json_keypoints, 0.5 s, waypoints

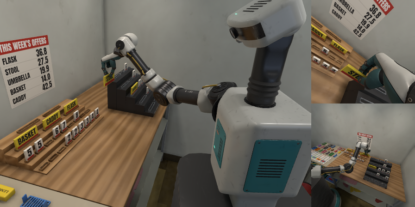R 548 -589 258, 3 -8 -100, 97 -23 5, 3, tips 15 36 124, 24 54 126, 6 54 126, -10 42 56, -22 41 51. Base. Camera 271 435 619, 1 -90 -44, -99 -5 9
{"arm": {"points": [544.0, -579.7, 377.3, 536.2, -586.8, 257.2, 559.0, -592.1, 258.3], "thumb": [15.1, 35.5, 124.3], "index": [23.9, 53.8, 125.8], "middle": [6.3, 54.2, 125.6], "ring": [-9.7, 42.4, 56.1], "little": [-21.7, 41.0, 51.2]}, "base": [0.0, 0.0, 0.000]}

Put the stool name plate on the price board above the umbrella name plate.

{"arm": {"points": [492.1, -685.6, 376.0, 489.6, -693.3, 255.9, 509.2, -697.2, 257.4], "thumb": [16.0, 47.4, 120.3], "index": [22.4, 47.5, 123.6], "middle": [5.6, 48.0, 122.3], "ring": [-9.9, 41.8, 56.2], "little": [-21.4, 41.0, 51.1]}, "base": [-0.1, 0.0, 0.000]}
